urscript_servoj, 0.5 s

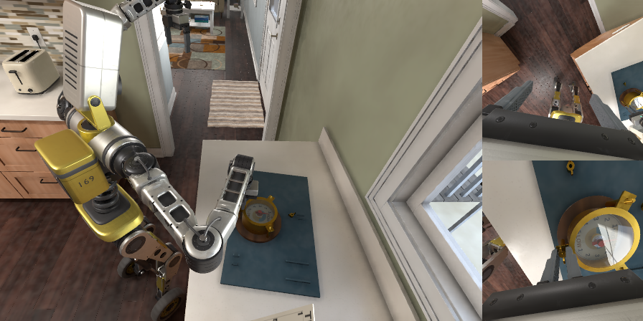R joints 96 101 -96 128 -91 90 -10, 279 -403 98, 0 0 -100, 61 -79 0, 14. L joints 141 6 -132 34 -35 116 -158, 487 155 465, 0 0 -100, 0 -100 0, 110. Torso joints 457. Base. Camera -151 -737 846, 56 45 -69, 67 -74 6
servoj([1.6729, 1.7572, -1.6778, 2.2346, -1.5875, 1.5766, -0.1735]) # right
rq_move(223) # right
servoj([2.4593, 0.0993, -2.3017, 0.5956, -0.6166, 2.0201, -2.7612]) # left
rq_move(0) # left
set_torso([0.457])
set_base([0.000, 0.000, 0.0000])

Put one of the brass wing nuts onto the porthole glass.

servoj([1.6959, 1.7606, -1.7074, 2.2327, -1.5971, 1.5718, 0.8673]) # right
rq_move(239) # right
servoj([2.4592, 0.0965, -2.3079, 0.5942, -0.6114, 2.0185, -2.7626]) # left
